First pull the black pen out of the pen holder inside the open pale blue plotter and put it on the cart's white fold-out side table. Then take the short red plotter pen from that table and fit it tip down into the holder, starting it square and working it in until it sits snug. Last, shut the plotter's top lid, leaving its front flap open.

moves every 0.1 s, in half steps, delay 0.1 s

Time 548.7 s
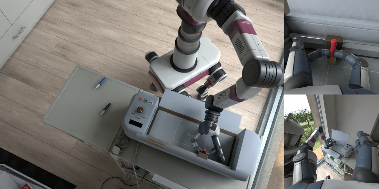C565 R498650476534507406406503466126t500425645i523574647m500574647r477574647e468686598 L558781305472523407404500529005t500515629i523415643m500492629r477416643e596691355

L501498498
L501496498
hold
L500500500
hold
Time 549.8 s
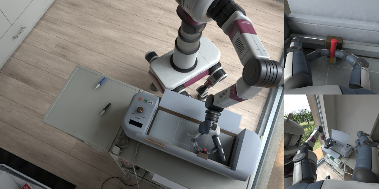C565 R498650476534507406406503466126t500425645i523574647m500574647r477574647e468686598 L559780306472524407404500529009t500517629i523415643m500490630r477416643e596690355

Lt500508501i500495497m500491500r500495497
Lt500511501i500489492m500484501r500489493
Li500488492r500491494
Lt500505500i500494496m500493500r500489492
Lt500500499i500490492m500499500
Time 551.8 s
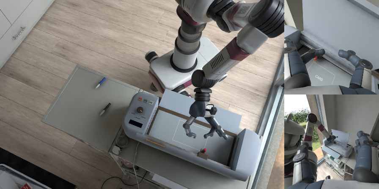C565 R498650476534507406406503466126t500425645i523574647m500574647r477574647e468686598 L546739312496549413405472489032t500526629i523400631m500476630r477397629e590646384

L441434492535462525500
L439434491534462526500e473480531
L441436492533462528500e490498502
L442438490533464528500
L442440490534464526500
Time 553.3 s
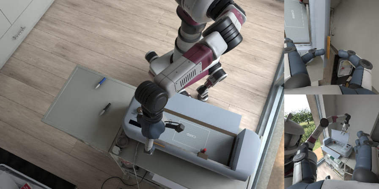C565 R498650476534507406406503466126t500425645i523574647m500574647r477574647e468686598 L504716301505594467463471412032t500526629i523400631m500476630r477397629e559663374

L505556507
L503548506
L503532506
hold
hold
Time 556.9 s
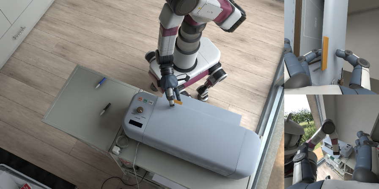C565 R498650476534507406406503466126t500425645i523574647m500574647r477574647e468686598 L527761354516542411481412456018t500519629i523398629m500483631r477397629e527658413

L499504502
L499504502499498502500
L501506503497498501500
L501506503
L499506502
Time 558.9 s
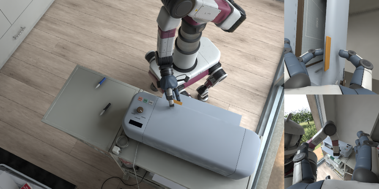C565 R498650476534507406406503466126t500425645i523574647m500574647r477574647e468686598 L527764354517540410482412457034t500527629i523398629m500475631r477397629e525661413

L513500531e506498488
L517500541e506498488
L521500547
L522500550
L516484542
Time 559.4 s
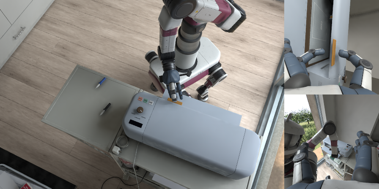C565 R498650476534507406406503466126t500425645i523574647m500574647r477574647e468686598 L531764364517541410482412457034t500527629i523398629m500475631r477397629e525661414

L510458528
L507438513500498500500
L503432504
L500440500501496498500
L500456500
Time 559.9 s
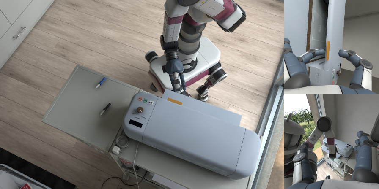C565 R498650476534507406406503466126t500425645i523574647m500574647r477574647e468686598 L533751369517541410482412457034t500527629i523398629m500475631r477397629e537647418

L500474500
hold
L498498499
hold
hold
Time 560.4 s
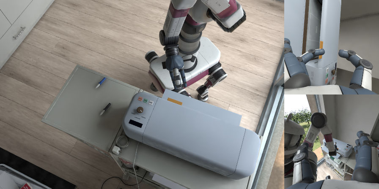C565 R498650476534507406406503466126t500425645i523574647m500574647r477574647e468686598 L533746369519541411482412456034t500527629i523398629m500475631r477397629e540645419

hold
hold
hold
hold
hold
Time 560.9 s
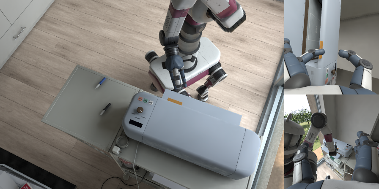C565 R498650476534507406406503466126t500425645i523574647m500574647r477574647e468686598 L533746369519541411482412456034t500527629i523398629m500475631r477397629e540645419

hold
hold
hold
hold
hold
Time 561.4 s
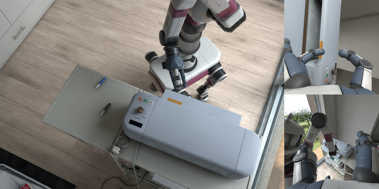C565 R498650476534507406406503466126t500425645i523574647m500574647r477574647e468686598 L533746369519541411482412456034t500527629i523398629m500475631r477397629e540645419

done
